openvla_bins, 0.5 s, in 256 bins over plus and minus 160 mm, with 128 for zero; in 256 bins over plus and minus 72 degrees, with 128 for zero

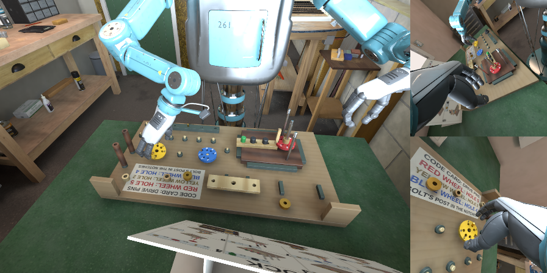R -146 28 626, -18 46 87, -64 61 -46, 67, tips 15 6 124, 24 88 125, 6 88 125. L 387 -43 520, 3 75 66, 100 -7 3, 26, tips 15 -26 124, 24 -68 126, 6 -68 125. Base. Camera 1306, -3 -75 -66

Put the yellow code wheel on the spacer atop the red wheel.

127 130 130 129 130 130 179 128 128 128 128 128 128 128 128 128 128 128 128 128 128 128 72 128 128 128 128 128 128 128 128 128 128 128 128
